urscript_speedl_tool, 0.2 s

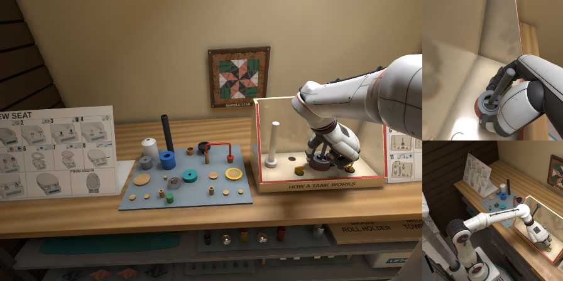R 354 466 575, -8 95 31, 99 11 -8, 52, tips 21 31 177, 34 103 178, 9 105 178, -14 58 85, -30 57 77. Base. Camera 531, -3 54 84, 100 5 0

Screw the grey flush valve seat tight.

speedl(in_tool([-0.001, -0.005, 0.000, -0.53, 0.19, 1.65]), a=5)
rq_move(185)
set_thumb([-0.002, -0.012, 0.001])
set_index([0.003, 0.007, 0.000])
set_middle([0.000, 0.006, 0.001])
set_ring([0.000, 0.000, 0.000])
set_little([0.000, 0.000, 0.000])
set_base([0.000, 0.000, 0.00])
